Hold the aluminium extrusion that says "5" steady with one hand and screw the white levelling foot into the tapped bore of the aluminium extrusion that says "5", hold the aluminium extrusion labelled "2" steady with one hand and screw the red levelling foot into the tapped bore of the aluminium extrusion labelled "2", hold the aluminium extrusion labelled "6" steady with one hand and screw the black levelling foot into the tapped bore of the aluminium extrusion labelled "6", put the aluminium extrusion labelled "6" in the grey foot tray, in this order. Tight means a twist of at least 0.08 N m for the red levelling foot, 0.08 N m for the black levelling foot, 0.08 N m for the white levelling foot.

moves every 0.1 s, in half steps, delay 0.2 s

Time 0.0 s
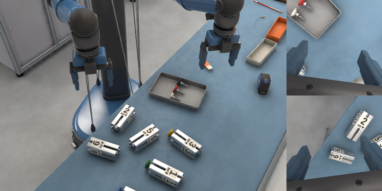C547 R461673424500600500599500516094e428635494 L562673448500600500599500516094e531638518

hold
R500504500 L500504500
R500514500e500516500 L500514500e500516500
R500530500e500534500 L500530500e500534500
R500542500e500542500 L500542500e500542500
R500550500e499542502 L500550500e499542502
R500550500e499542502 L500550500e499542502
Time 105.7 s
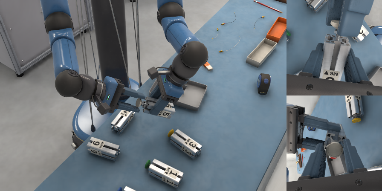C547 R498680411586550513461579452035e426655480 L507687412451587492484500599040e525654495

R500498500421452488500
R500498500405442484500
R501500503401442482500
R499500502400442484500
R499500502400442484500
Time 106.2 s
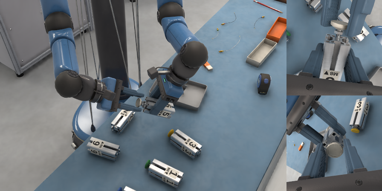C547 R498680411586549514488546412035e426654480 L507687412451587492484500599040e525654495

R500498500398440483500
R500500500400440484500
R499500502400440484500
R499500502400440484500
R499498502400442484500
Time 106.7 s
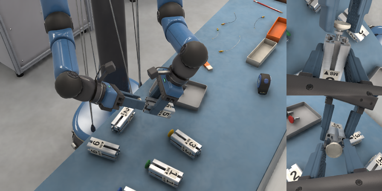C547 R498680411586550515541453421035e426654479 L507687412451587492484500599040e525654495

R500498500400442484500
R500500500400440484500
R500500500400440484500
R499500502400440484500
R499500502400440484500
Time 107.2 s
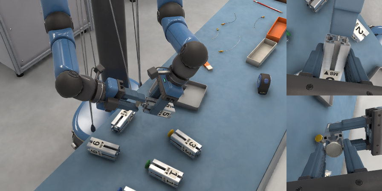C547 R498680411585551515550414509035e426654479 L507687412451587492484500599040e525654495

R500498500401442482500
R500498500401442482500
R500500500400442484500
R500500500400442484500
R500498500400442484500
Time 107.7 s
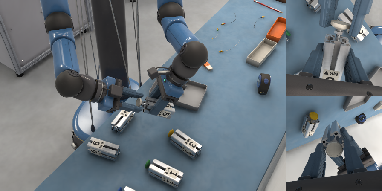C547 R498680411585551514507463593035e426654479 L507687412451587492484500599040e525654495

R500498500400442484500
R500500500400440484500
R500500500400440484500
R500498500400442484500
R499498502406446485500
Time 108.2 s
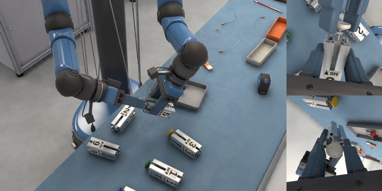C547 R498680411585551513456555572035e426654480 L507687412451587492484500599040e525654495

R499498502442466490500
R500498500480488496500
hold
hold
R501500503500500500492
